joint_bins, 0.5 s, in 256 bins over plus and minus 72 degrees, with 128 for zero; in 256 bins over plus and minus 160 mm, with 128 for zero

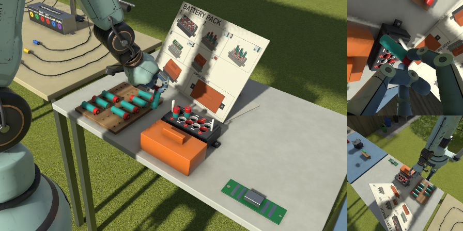R joints 3 5 141 14 -8 -17, 422 -32 149, 56 -7 -83, 83 1 56, 23, tips 0 28 102, 14 4 144, -14 4 144. Torso joints 271. Base. Camera -210 -535 662, 66 45 -60, 60 -80 6

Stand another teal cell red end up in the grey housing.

122 150 119 190 69 127 14 128 128 128 128 128 128 128 128 128 128 128 128 128
